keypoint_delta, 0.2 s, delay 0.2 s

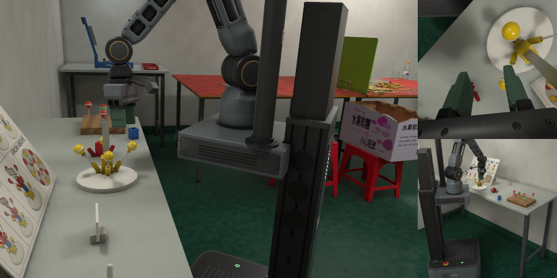R -222 249 925, 7 99 -8, -26 -7 -96, 44. Base. Camera 394, 1 30 95, 100 -5 0

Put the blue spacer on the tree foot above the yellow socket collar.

R451510554532496475485498498
